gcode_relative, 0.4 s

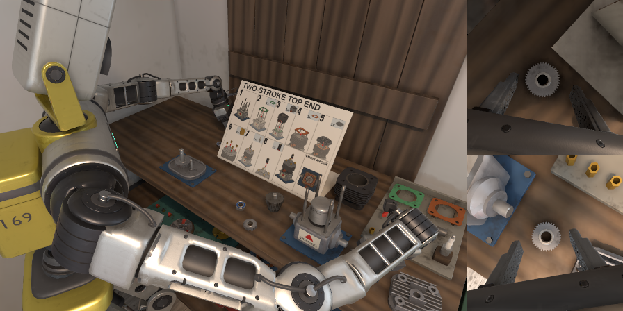R 594 -295 41, 14 34 -93, 92 -38 0, 67. L 595 444 38, 31 -23 -92, -60 -80 0, 74. Base. Camera 92 -570 679, 37 74 -57, 89 -45 -1

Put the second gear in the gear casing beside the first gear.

T2 G91 G1 X8.7 Y-2.9 Z-18.1 A0.3 B0.3 C0.0 S74.0
